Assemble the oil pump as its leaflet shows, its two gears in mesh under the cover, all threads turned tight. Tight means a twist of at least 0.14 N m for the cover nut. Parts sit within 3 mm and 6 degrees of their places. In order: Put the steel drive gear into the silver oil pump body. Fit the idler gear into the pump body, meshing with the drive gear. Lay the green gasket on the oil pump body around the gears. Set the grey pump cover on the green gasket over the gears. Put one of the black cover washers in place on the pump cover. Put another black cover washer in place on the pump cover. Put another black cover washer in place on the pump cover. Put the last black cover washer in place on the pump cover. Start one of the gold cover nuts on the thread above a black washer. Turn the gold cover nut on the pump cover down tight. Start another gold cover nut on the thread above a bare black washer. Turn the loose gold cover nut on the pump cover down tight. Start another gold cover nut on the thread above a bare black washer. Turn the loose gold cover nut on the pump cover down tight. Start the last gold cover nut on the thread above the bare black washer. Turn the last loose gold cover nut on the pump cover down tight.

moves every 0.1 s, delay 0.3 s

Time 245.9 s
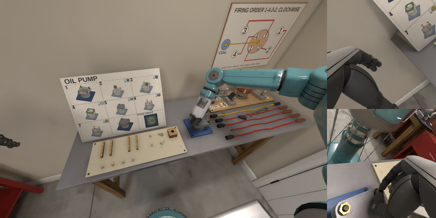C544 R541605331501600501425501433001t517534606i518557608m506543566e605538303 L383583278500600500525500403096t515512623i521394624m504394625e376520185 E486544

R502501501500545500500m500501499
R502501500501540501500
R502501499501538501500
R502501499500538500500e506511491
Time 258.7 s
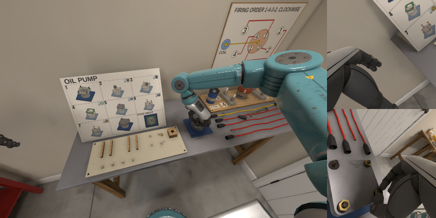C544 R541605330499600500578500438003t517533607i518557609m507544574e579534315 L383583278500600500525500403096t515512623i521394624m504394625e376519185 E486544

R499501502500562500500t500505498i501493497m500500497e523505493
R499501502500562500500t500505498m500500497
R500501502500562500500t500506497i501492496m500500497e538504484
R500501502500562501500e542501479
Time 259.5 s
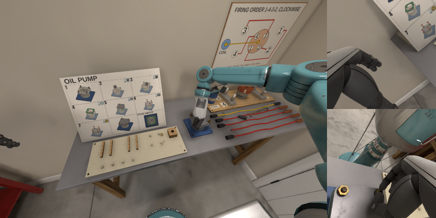C544 R541605330500600501455501411002t518534606i518558608m507544568e597537308 L383583278500600500525500403096t515512623i521394624m504394625e376519184 E486544

R502501501500552501500t500509496i502489494m500501499e530495469
R502501501500548501500
R502501501500543501500t500510495i502488493m500500498
R502501500500539501500
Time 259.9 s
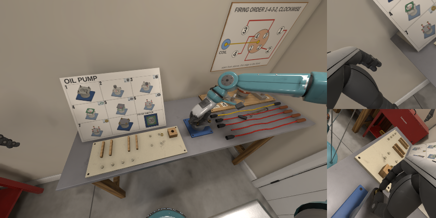C544 R541605331502600501403502476002t518534606i518558608m507544565e614536295 L383583278500600500525500403096t515512623i521394624m504394625e376519184 E486544

R502501500500537501500e509508487
R502501499500537501500e507515490
R502501499500539500500
R502501500500541500500
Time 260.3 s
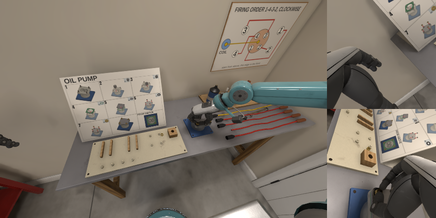C544 R542605331501600500408501538002t518534606i518558608m507545564e621534286 L383582278500600500525500403096t515512623i521394624m504394625e376519184 E486544

R501501500500545500500
R501501499501550500500
R501501499501555500500
R501501499500558501500
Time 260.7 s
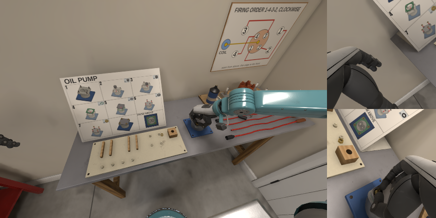C544 R542605331501600499441501581002t518534606i518558608m507545563e622539286 L383583278500600500525500403096t515512623i521394624m504394625e376519184 E486544

R501501499500560500500
R500501499500562500500e448506537
R499501498500562499500e448492532
R499501498500561499500e450475525
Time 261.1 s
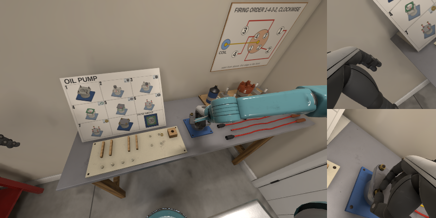C544 R542605331500600499514501599002t518534606i518558608m507545563e611541299 L383583278500600500525500403096t515512623i521394624m504394625e376519185 E486544

R499501499500550499500t500506497i501493496e458470517
R500500500500528499500t500501500i500499500e478478507
R500500500t500499500i500501500
Rt500498500i500502500
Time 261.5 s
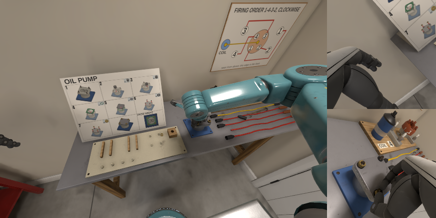C544 R542605330499600500585501553002t518534606i518558608m507545563e590538312 L383583278500600500525500403096t515512623i521394624m504394625e376520185 E486544

Rt501497500i500503500
Rt500496500i499503500
Rt500498500i499504499m500499504
R500500500500498500500m500498507
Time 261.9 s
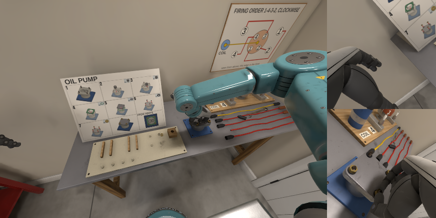C544 R542606330500600500595500530003t517533606i518558608m507545563e584533314 L383583279500600500525500403096t515512623i521394624m504394625e376520185 E486544

R500500501500480500500i500502500m500498507e508494497
R501500501500458500500m500500506
R501500501499446500500m500501504e534490485
R501500501499444500500
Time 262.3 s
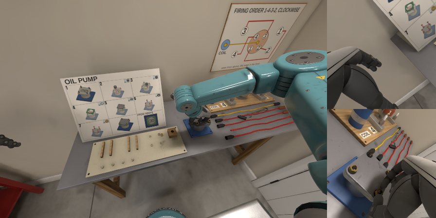C544 R542606330500600500595500531008t518530606i518563608m507543567e584533314 L383583279500600500525500403096t515512623i521394624m504394625e376520185 E486544

R500500500500444501500m499500502
R500500500500444501500e554510464
R500500501500444500500m500500501e555518458
R500500502500444500500
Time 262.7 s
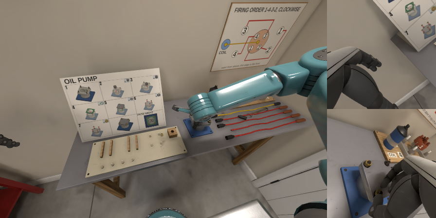C544 R542605331500600499545501589008t518530606i518564608m507543573e601530305 L383583278500600500525500403096t515512623i521394624m504394625e376519185 E486544

R500500502500448500500
R500500501500453501500
R500500501500458501500
R500500502500462501500e503494495
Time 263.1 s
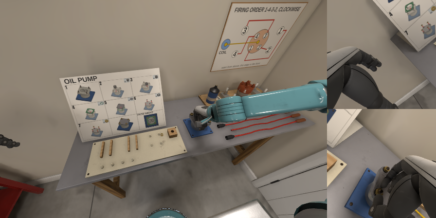C544 R542605331501600499476501597008t518530606i518564608m506543574e616534292 L383583278500600500525500403096t515512623i521394624m504394625e376519184 E486544

R499500502500464500500e499496501
R499499501501465500500e497503504
R499500500500464500500e497511506
R499500500500462500500e493514511
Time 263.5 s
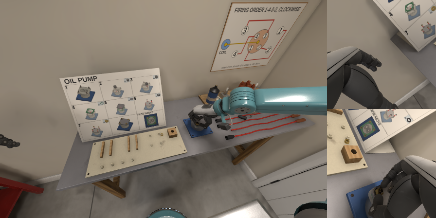C544 R542605331501600499424501565008t518530606i518564608m506543574e622535285 L383583278500600500525500403096t515512623i521394624m504394625e376519185 E486544

R499500499500459500500
R498500499500453500500
R498500499500452501500t500503500i500496500
R498500499499468501500t500505500i500495500
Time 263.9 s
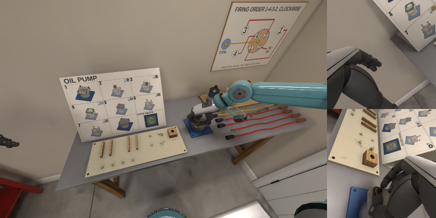C544 R542605331501600500401501512008t518530606i518564608m506543574e619538290 L383582278500600500525500403096t515512623i521394624m504394625e376519184 E486544

R499500500500487500500i500495500
Ri501495500
Rt500502500i501495500
Rt500499499i500497498
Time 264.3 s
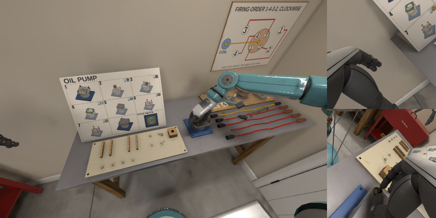C544 R541604331500600500408500460003t518533606i518560608m507543574e612539297 L383582278500600500525500403096t515512623i521394624m504394625e377519184 E486544

R501501500500506500500t501504497i501494496m500500497
R502501500500526500500t501509495i502491494
R503500501500545500500t501510495i502490494m500500497
R503500500500549500500t501511495i502488494m500500497
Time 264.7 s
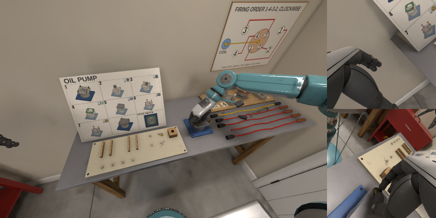C544 R541604331500600501408500460002t518534606i518557608m507543574e612539297 L383582278500600500525500403096t515512623i521394624m504394625e377519184 E486544

R502500500500544500500m500500497e516496479
R502501500500540500500m500500497
R502501499500538501500m500500497
R502501499500538501500
